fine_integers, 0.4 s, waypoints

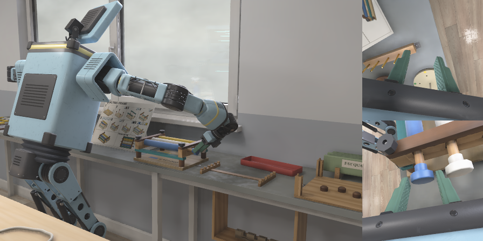R 366 -532 860, -8 72 -69, 99 0 -11, 45. L 334 360 978, 1 1 -100, -83 56 0, 42. Base. Camera -1062 -1450 1274, 80 57 -16, 58 -81 1
36590,-53191,85955,-17548,-16774,-6240,4480,33379,36036,97777,-14736,27645,62,4163,0,0,0

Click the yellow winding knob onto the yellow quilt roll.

36566,-54642,94476,-17548,-16774,-6240,4480,33368,36047,97785,-14735,27644,59,4163,2,1,-1
